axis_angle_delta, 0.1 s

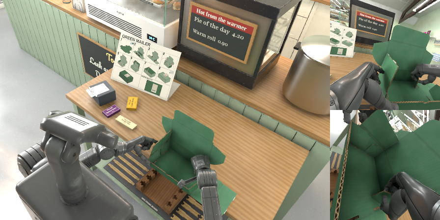R 533 -92 840, 36 1 -93, 58 79 23, 0, tips 16 34 107, 20 48 107, 7 46 62, -10 43 56, -22 42 50. L 446 107 887, 34 -76 -55, -93 -20 -29, 64, tips 19 9 122, 15 -97 126, 7 -44 75, -10 -40 66, -21 -39 59. Base. Camera -140 -371 1896, 58 42 -70, 62 -78 5

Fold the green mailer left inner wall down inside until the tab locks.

right position: -0.2 0.1 -1.2; rotation: 0.24 0.96 0.17 0.7; gripper: 0.0; thumb: 0.4 1.4 -1.1; index: 0.4 -1.7 -1.4; middle: 0.0 -0.1 0.1; ring: 0.0 0.0 0.0; little: 0.0 0.0 0.0
left position: 0.7 -0.4 -0.2; rotation: -0.76 -0.19 -0.62 3.2; gripper: 6.2; thumb: 0.1 0.0 0.0; index: 0.1 0.3 0.1; middle: 0.0 0.0 0.0; ring: 0.0 0.0 0.0; little: 0.1 0.0 0.0
base: 0.0 0.0 0.0
